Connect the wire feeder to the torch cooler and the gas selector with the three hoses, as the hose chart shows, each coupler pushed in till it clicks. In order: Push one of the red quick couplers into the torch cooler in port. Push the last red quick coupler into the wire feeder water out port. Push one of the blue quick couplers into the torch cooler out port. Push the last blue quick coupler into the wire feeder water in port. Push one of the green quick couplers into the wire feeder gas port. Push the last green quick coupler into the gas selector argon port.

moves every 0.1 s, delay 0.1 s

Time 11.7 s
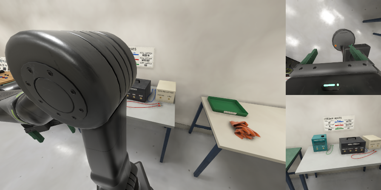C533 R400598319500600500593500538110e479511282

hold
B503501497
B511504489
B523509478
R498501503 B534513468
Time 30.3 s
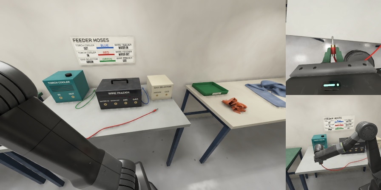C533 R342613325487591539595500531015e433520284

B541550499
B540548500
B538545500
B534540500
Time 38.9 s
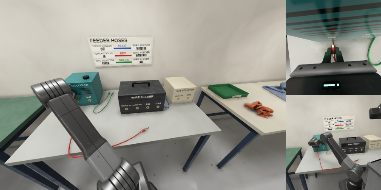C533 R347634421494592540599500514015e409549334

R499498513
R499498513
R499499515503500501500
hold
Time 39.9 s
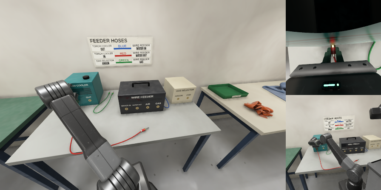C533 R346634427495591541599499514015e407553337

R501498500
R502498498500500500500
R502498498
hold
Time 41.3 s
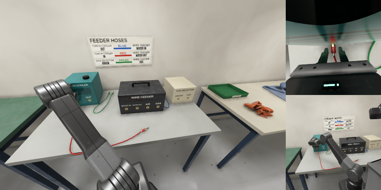C533 R346634425495591541599500514034e408552336

R502493497
R503486494
R505476490
R511470486500501500500
R525473481500503500500
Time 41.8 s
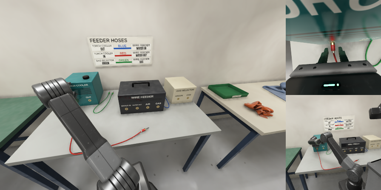C533 R347628423494591541599500514034e410548333

R538481478500506500500
R547490478500509500500
R550498478500511500500
R552502479500512500500
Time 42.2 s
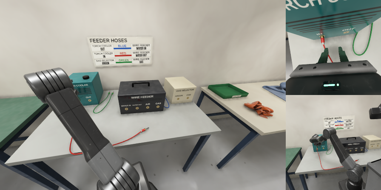C533 R362620414498591541600500506034e420535325

R552503480500512500500
R552504480500512500500
R552504480500512500500
R552503479500513500500
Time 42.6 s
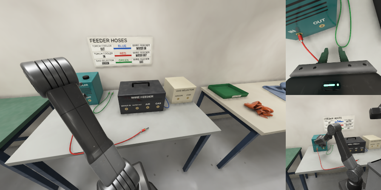C533 R384622405505591542599500488034e432525318

R552503479500513499500
R552504479500512499500
R551504480500512500500
R551504479500512500500
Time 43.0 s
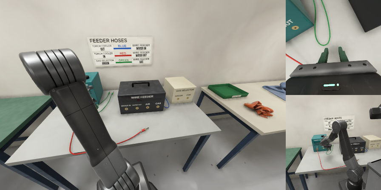C533 R406624396513591540595500469034e444519311

R552504479500512499500
R551504479500512499500
R551504480500513499500
R551504479500513499500
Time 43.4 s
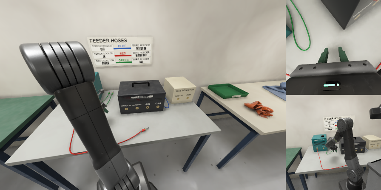C533 R429626387520591537588500452034e454514304

R551504479500512500500
R551504479500512500500
R551504479500512499500
R551504479500512499500
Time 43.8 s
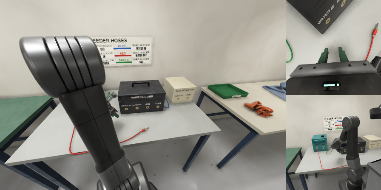C533 R451628377526591533577500437034e463512297

R551504479500513499500
R550504479500513499500
R549504480501512499500
R547504481500511499500
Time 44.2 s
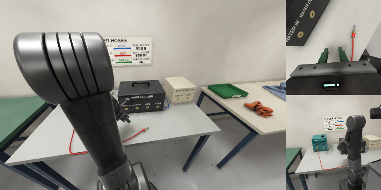C533 R473630368533590527564500423034e470511291

R542503483500510499500
R530502488500508499500
R519501492500505499500
R511500496
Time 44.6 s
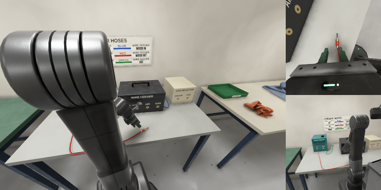C533 R490631360537590523552500415034e473510286

R507500498500501499500
R504500499500501500500
R502500499500501500500
R501500499
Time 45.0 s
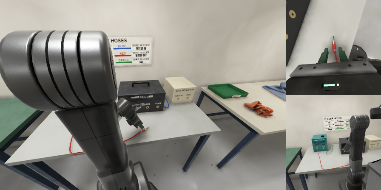C533 R494631359538590522550500413034e473510286

R500501500
hold
hold
hold
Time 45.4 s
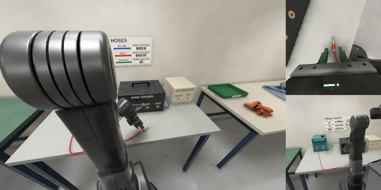C533 R494632359538590522549500413034e473510286

hold
hold
R499501500
hold
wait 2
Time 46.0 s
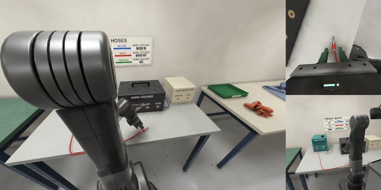C533 R494632359538590522549500413034e473510286

R500505501
R502511501500501501500
R504519502499501501500
R505524502499502501500
R504523503
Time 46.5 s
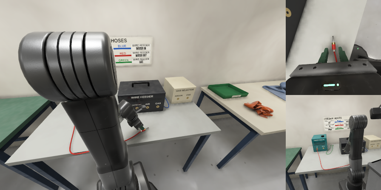C533 R495637359538590521548500413034e472511293

R504519502500500501500
R503514501
R502510501
R501506501
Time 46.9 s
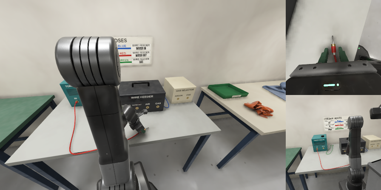C533 R497645360537591520548500412034e471513305

R501504500
hold
hold
R500501500500500500466
